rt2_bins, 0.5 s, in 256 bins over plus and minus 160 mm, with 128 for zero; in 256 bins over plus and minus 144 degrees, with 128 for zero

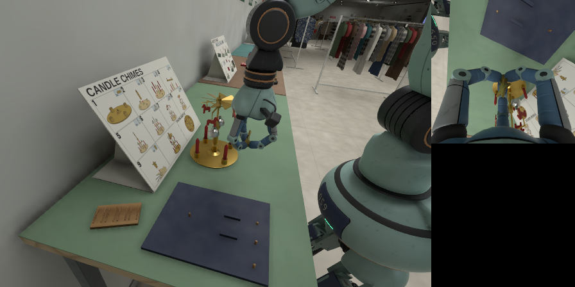R 342 -7 159, -1 1 -100, 94 -33 -1, 6, tips 0 -11 131, 10 6 131, -9 5 130. Base. Camera 440 390 423, -5 -84 -55, -100 1 8

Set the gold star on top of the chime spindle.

0 158 42 183 129 129 131 255 128 128 128 128 128 128 128 128 128 128 128 128
